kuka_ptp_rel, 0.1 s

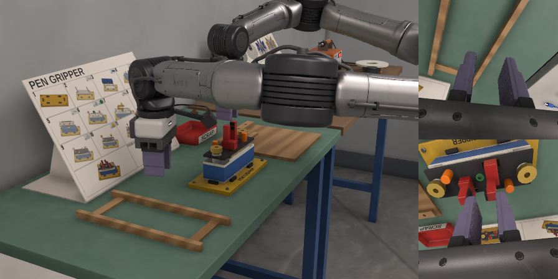R joints 107 27 -107 93 104 -80 81, 551 -104 165, 1 0 -100, 32 95 1, 21. L joints 99 28 -104 71 101 -84 39, 644 188 138, 0 0 -100, 5 100 0, 31. Torso joints 287. Base. Camera 379 1118 518, 16 -93 -32, -99 -17 0

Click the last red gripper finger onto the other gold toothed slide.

R: PTP_REL {A1 1.29, A2 2.80, A3 -0.23, A4 2.99, A5 0.38, A6 -0.50, A7 0.08}
